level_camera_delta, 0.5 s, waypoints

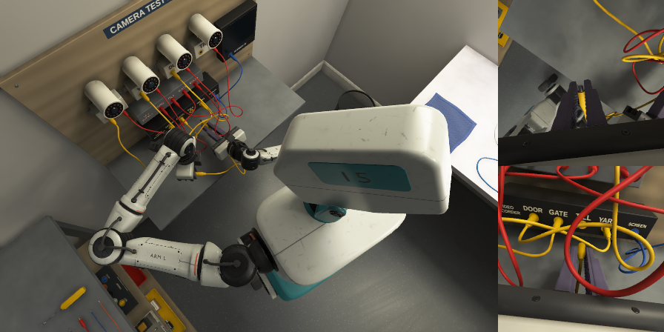R -129 965 518, -66 34 68, 72 0 70, 13. L -157 909 301, 0 100 0, 1 0 100, 13. Base. Camera 1038, 4 94 34, 100 -4 0

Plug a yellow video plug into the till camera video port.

R473491527500499500487 L500500500500500500487 B500500500
